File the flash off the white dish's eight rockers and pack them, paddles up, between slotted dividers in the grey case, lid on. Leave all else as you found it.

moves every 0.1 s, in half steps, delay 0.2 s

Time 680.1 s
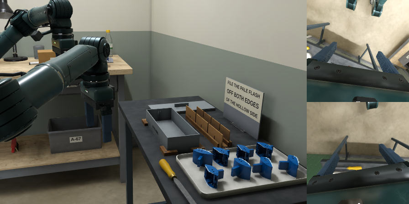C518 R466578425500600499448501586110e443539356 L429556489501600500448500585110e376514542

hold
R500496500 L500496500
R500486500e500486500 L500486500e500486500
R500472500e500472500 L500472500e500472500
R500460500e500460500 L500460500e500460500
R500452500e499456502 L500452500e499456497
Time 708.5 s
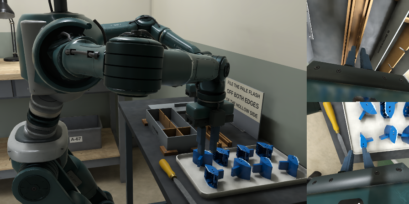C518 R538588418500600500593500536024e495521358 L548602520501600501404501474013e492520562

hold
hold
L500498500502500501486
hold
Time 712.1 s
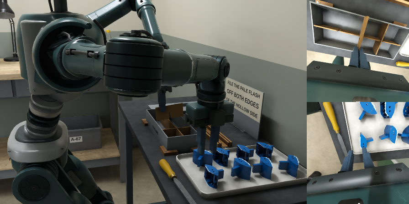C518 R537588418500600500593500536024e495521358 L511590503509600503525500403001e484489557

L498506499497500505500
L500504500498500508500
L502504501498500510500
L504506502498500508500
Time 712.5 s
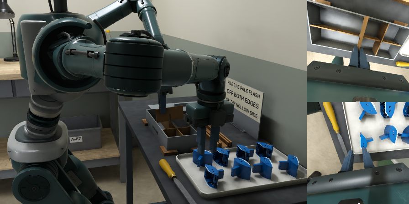C518 R538588418500600500593500536024e495521358 L511592502506600501525500403001e485492557

L502508501497500505500
L503510499498500504500
L501510498
L500512500
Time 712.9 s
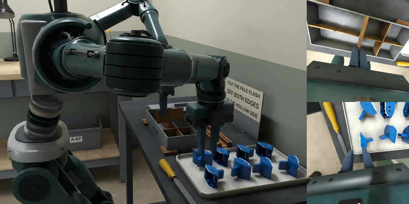C518 R538588418500600500593500536024e495521358 L512593502501600500525500403001e486495559

L500514500
L500514500
L500514500
L500514500
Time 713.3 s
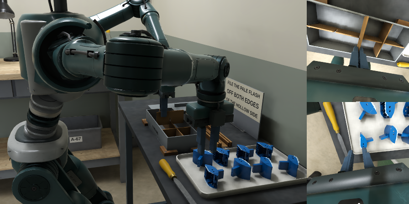C518 R537588418500600500593500536024e495521358 L512595502501600500525500403001e487496558

L500512500
L500512500
L500514500
L500514500
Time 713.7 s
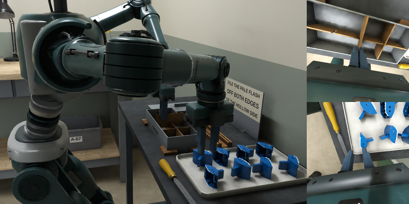C518 R537588418500600500593500536024e495521358 L512598502501600500525500403001e488497558

L500514500
L500512500
L500512500
L500512500
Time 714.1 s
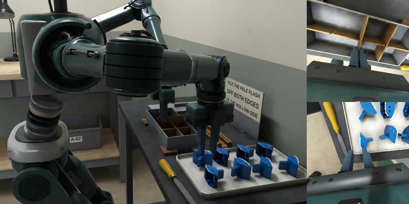C518 R537588418500600500593500536024e495521358 L512600502501600500525500403001e489499557

L500514500e504504491
L500514500
L500514500
L500514500
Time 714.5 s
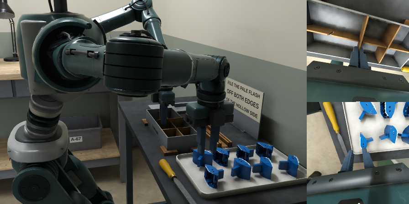C518 R537588418500600500593500536024e495521358 L512603502501600500525500403001e490500556

L500512500
L500508500
hold
hold
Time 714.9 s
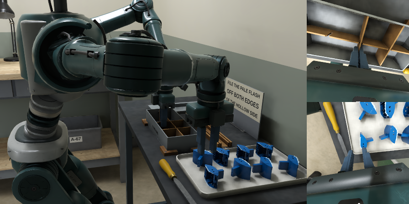C518 R537588418500600500593500536024e495521358 L512604502500600500525500403001e490501555

L500500500
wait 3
L502500501500500500518
hold
hold
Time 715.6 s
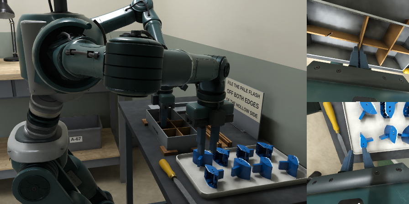C518 R537588418500600500593500536024e495521358 L512605502500600500525500403002e490501556

L500500500
L500498500
L500492500
L499478502500502500500
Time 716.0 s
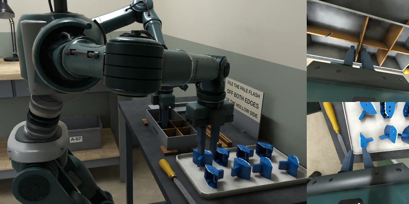C518 R538588418500600500593500536024e495521358 L512605502500600500525500403019e490501556

L504462506500508500500
L510452516500518500500
L523452531500536500500
L537462548500554500500
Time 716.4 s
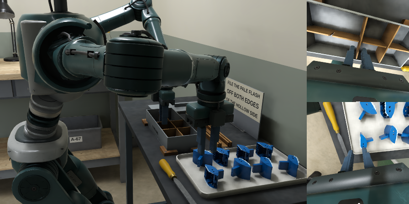C518 R538588418500600500593500536024e495521358 L513599503500600500522500402019e488497559

L551480565498572499500
L557496577498584499500
L560502580500592500500e486532549
L562502581501594498506e489532539
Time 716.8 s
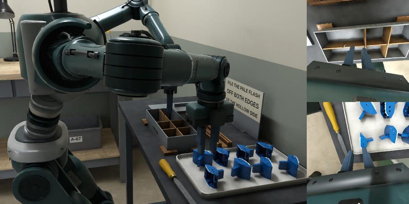C518 R538588418500600500593500536024e495521358 L521592515500600500480500402019e483501571

L562502581501594498500e489532534
L559504578501588498500e491534529
L553502571498580499500e494530522
L542502557498566499500
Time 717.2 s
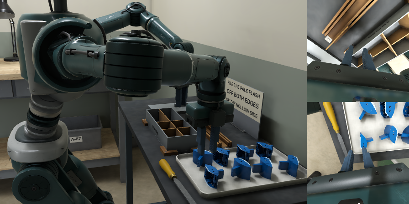C518 R537588418500600500593500536024e495521358 L533593532500600500424500435025e481508578

L531500538501546498500
L520502524501530498500
hold
L501500503
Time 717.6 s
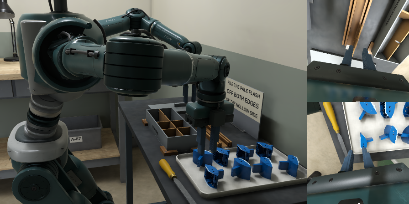C518 R538588418500600500593500536024e495521358 L541593543500600500404500471025e481512580

hold
hold
L498510504502500501488
L497524507
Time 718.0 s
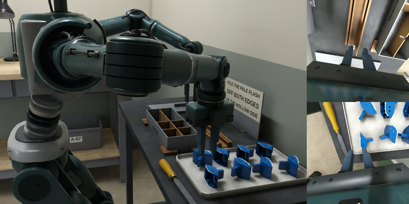C518 R538588418500600500593500536024e495521358 L542593544501600500403500474025e481512580

L496540509504500500500
L495548511
L496542505
L498530504
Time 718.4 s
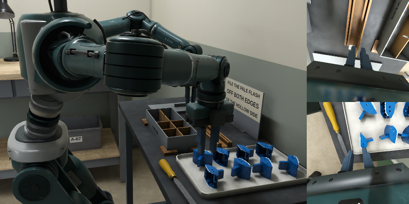C518 R538588418500600500593500536024e495521358 L541599545500600502403501474013e482515580

L500516500
L500506500
hold
L500498500500500500486
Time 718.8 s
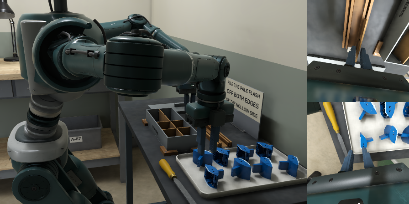C518 R538588418500600500593500536024e495521358 L541605546500600502403501475013e482518580

hold
L500500500
hold
hold
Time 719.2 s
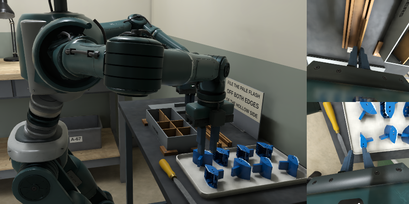C518 R538588418500600500593500536024e495521358 L541604546500600502403501475002e482518580

hold
L502492501
L502480501
L500458500
L499442497500504500500
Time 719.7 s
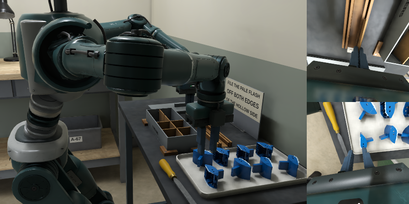C518 R538588418500600500593500536024e495521358 L541604546500600502403500474001e482517580

L493434492500516500500
L484438486498532499500e487464505
L476452476497550501500
L467470467495568502500
